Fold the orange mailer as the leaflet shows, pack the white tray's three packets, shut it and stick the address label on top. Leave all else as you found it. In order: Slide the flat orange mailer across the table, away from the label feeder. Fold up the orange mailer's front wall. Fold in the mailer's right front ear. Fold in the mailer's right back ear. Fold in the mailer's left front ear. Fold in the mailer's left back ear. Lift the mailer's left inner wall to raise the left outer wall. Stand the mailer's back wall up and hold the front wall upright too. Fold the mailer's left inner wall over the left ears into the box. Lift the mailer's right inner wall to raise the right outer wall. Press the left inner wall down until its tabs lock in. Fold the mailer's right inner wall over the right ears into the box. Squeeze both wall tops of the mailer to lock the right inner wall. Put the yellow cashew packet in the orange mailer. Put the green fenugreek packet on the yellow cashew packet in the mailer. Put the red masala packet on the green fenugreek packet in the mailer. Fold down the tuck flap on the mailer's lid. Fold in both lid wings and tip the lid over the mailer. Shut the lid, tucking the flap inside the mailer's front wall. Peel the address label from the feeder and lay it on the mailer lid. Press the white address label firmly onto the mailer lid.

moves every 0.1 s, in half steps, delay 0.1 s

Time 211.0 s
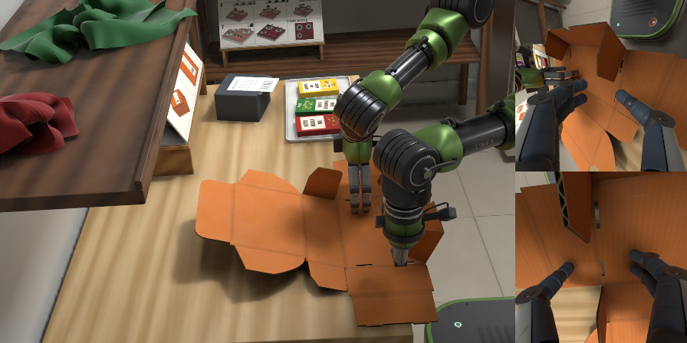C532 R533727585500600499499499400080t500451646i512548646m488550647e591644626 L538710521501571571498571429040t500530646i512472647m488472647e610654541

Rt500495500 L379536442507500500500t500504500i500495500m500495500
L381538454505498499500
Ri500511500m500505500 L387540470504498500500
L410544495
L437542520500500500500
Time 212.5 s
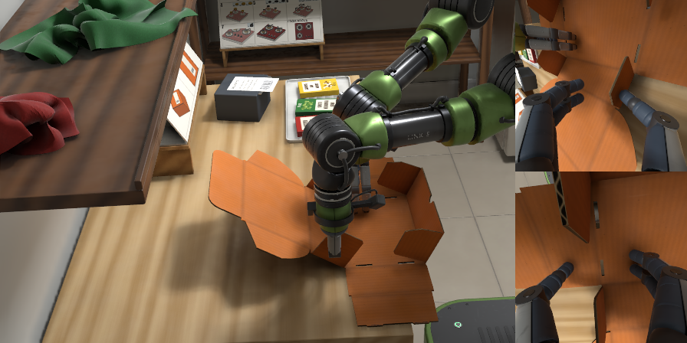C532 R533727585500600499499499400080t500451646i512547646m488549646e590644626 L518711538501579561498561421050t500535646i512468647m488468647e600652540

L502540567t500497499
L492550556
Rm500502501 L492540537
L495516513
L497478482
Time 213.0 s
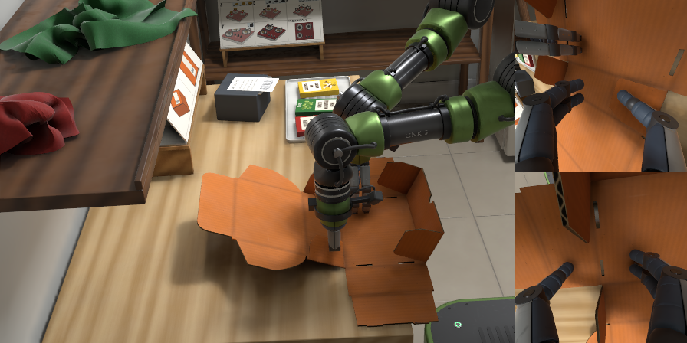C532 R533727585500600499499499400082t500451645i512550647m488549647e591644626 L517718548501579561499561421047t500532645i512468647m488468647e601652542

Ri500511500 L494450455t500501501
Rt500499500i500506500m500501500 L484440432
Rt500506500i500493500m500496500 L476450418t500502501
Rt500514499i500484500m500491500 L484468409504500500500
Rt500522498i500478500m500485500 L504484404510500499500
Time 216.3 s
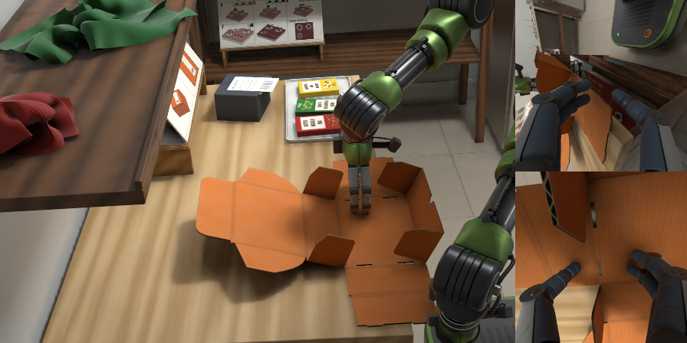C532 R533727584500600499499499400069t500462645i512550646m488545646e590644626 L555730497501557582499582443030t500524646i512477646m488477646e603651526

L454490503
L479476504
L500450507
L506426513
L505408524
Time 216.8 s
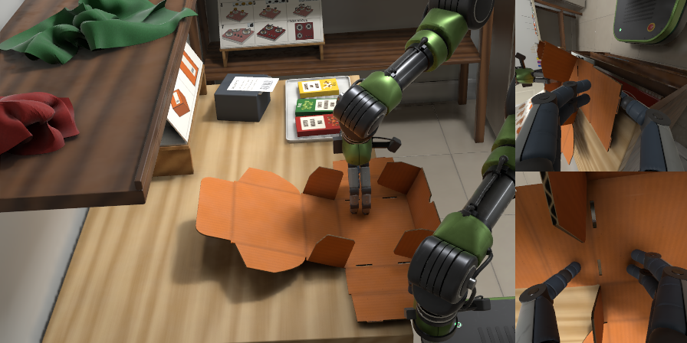C532 R533727584500600499499499400069t500462645i512550646m488545646e590644626 L550722498501558582499582442030t500524646i512477646m488477646e602651527

L499404537
L492406549
L486414562
L484424574
L480436584t500498499
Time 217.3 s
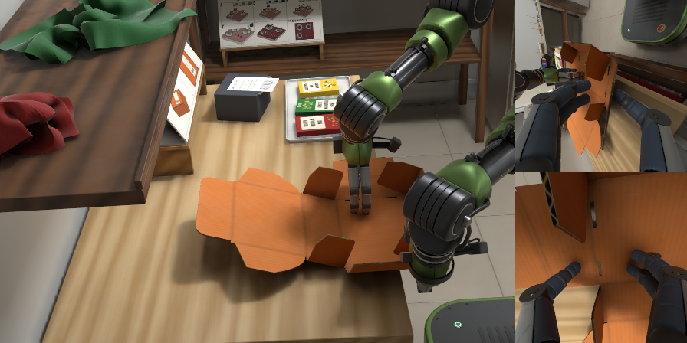C532 R533727584500600499499499400069t500462645i512550646m488545646e590644626 L549702509501558581500581442031t500525646i512477646m488477646e608653536

L478450592
L477464598
L478480599
L481492594t500499500
L483504588
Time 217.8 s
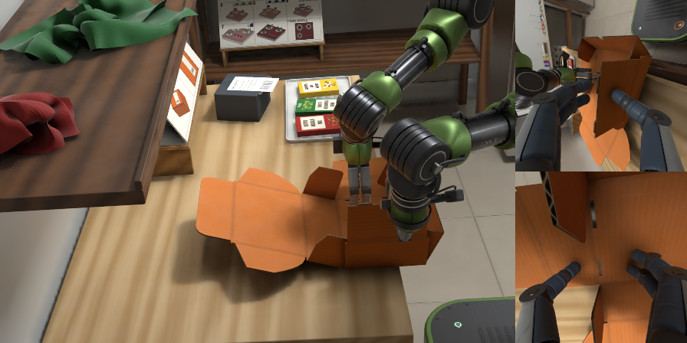C532 R533727584500600499499499400069t500462645i512550646m488545646e590644626 L544695529501558581500581442030t500524645i512477646m488477646e614654543

L483510579
L489510554
L493502524t500500501
L494490483
L489474452499500502500
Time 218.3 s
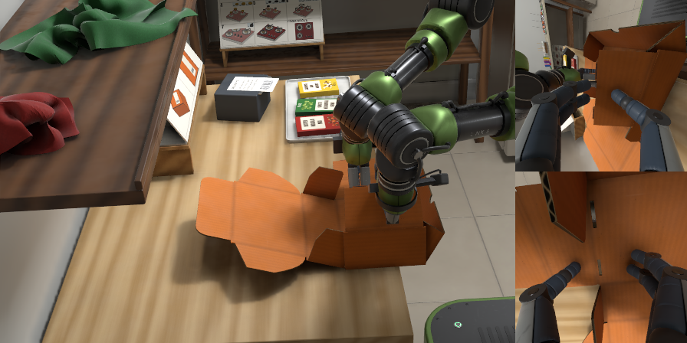C532 R533727584500600499499499400069t500462645i512550646m488545646e590644626 L541695538501558582499582442029t500523646i512477646m488477646e616654545

L490462436491500504500
L489452437480498507500
L492444447469498509500
L492440458462498512500
L497456475472500509500t500500499
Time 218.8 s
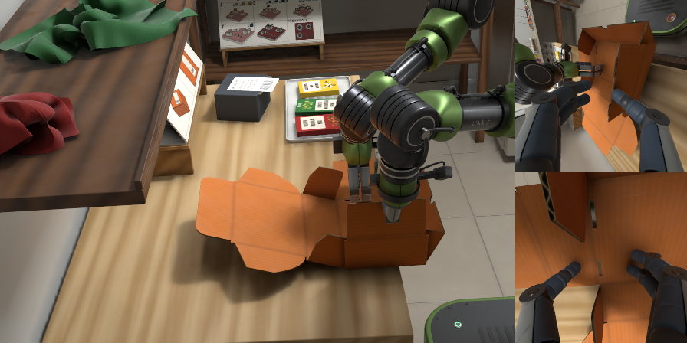C532 R533727584500600499499499400069t500462645i512550646m488545646e590644626 L539685525496570571496571430030t500524646i512477646m488477646e613654542

L497478489485500505500
hold
hold
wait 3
L500500504
L500502504
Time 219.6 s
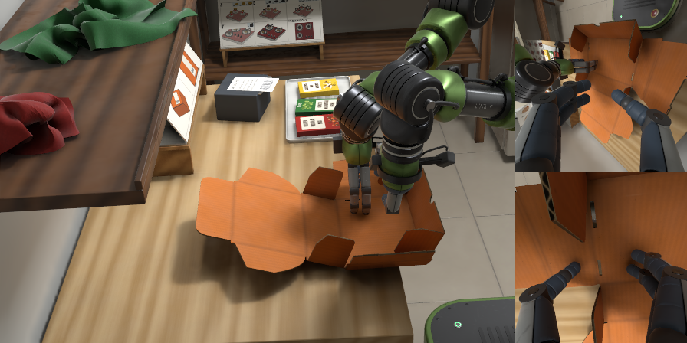C532 R533727584500600499499499400069t500461645i512550646m488545646e590644626 L539682523495574567494566425030t500524645i512477646m488477646e613654543

hold
hold
hold
R505518515487502499500 L494522545480518507500t500505500i500495500m500496500
R506510517472500500500 L489546589461534514500
R507504520458500500500t500490501 L489562612448548518500t500509500i500491500m500491500
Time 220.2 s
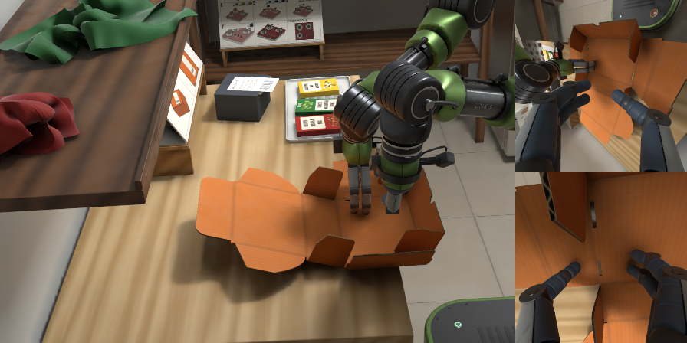C532 R533726584500600496498496400069t500462645i512548647m488546647e592646629 L538685527497578562489561422033t500526645i512476646m488475647e618654545

R506500522453500500500t500488501i500500499 L492564607442552519500t500504500i500496500m500496500
R506498522451500501500t500485501i500501500 L494568585439554520500t500509500i500491500m500490500
R507496520451500501500t500482501 L494572564440554518500t500504500i500496500m500496500
R507496520451498501500t500479501 L496576546444548516500t500511500i500489500m500489500
R507496520453498500500t500478500 L497578536451542512500t500504500i500496500m500496500
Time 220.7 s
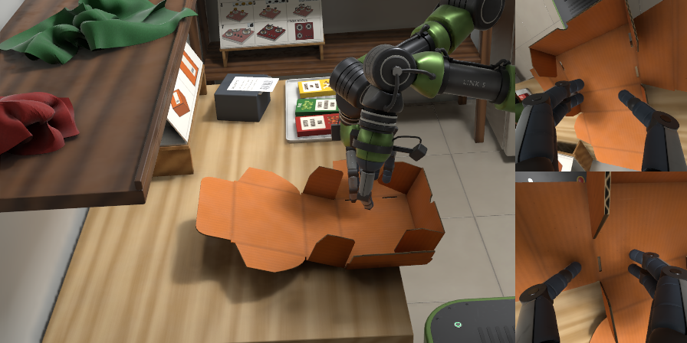C532 R533723586499593463499463407069t500461645i512548647m488547647e602651643 L536701546503598521450520416052t500535645i512466646m488466647e630653544

R506500517465500500500t500477500 L500584528467528508500t500510500i500489500m500490500
Rt500476499 L500588519481518505500
Rt500475498 L501586510
R505508508t500475497 L501582505m500497500
R505492515t500474497 L501572503499500502500i500499500
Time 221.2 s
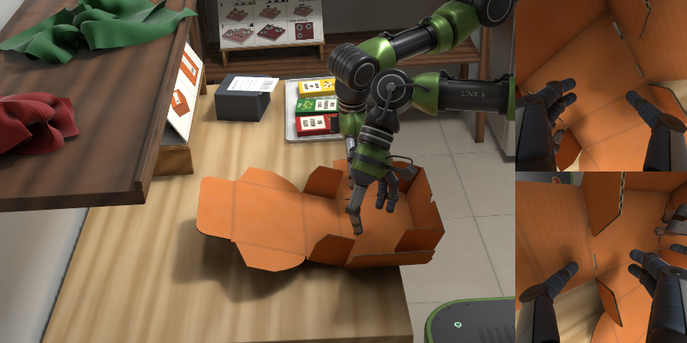C532 R533721587499585447499447415073t500457646i512548647m488547647e606653647 L536720550500600500435500424073t500546645i512455647m488456647e630653542

R505472526499502497500t500472496i500501500m500503500 L501560503
R501450552499514490500t500473495i500504500m500505500 L501538503
R495436571497530482500i500507500m500508500
R491442574498542476500t500505502i500508500m500508500
R488462563499548474500i500510499m500510499 Lt500499501
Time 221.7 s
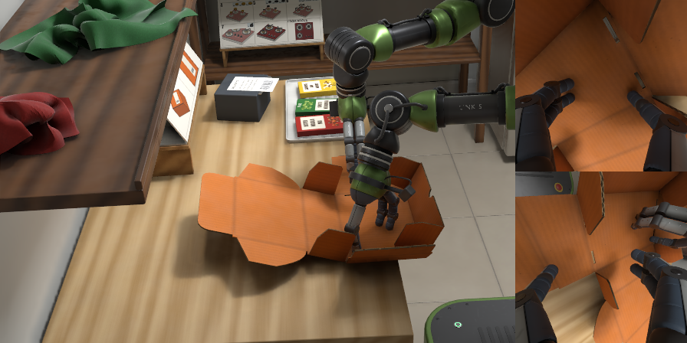C532 R533712597499585447486448416110t500426641i512553647m488553647e608653650 L536727550500600501435500424076t500548645i512455646m488455646e629653542

R488486547498552480500
R489500533497554486500t500502502i500507500m500507500 Li500500502
R493510524494556490500t500497501i500507500m500507500 Li500500502m500500502
R492514516494558487500t500498500i500504500m500504500
R491520507491560483500t500493500i500508500m500508500 Lt500498501
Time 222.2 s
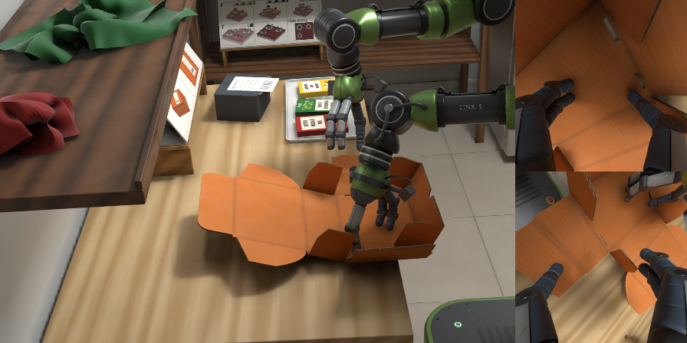C532 R531710606488584447447450432114t500433645i512565647m488565647e609653652 L536727550500600500435500424076t500547645i512455646m488455646e629653542

R490522497490560478500t500496500i500504500m500504500
R489528484490560471500t500491499i500509499m500509499
R488532474489560463500t500497500i500503500m500503500
R487536464491558457500t500491496i500510496m500510496 Lm500499502
R486540457493554449500t500498500i500502500m500502500
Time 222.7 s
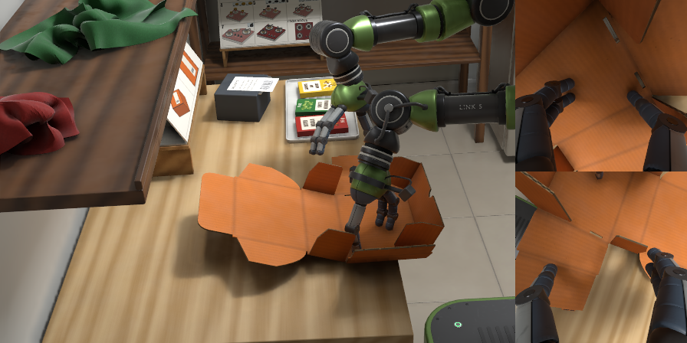C532 R529715604482584449413462468126t500425645i512574646m488574646e604653651 L536727550500600501435500424075t500547646i512455646m488455646e629653542

R485540454496550444500t500490495i500510495m500510495
R486538457497542442500i500507496m500507496 Lm500499501
R491526472499528460500
hold
R499504497500504493500
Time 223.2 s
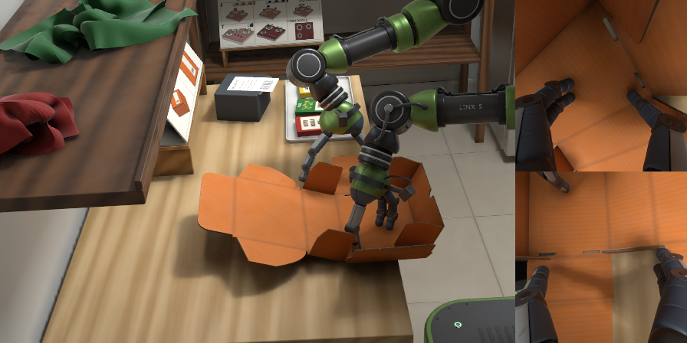C532 R527723595498587450400497500126t500415640i512583641m488583641e589648646 L536727550500600501435501424075t500547646i512454647m488454647e629653542

hold
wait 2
R498500499 Lt500498500
hold
R498508499507498500500
R497524501518496497500
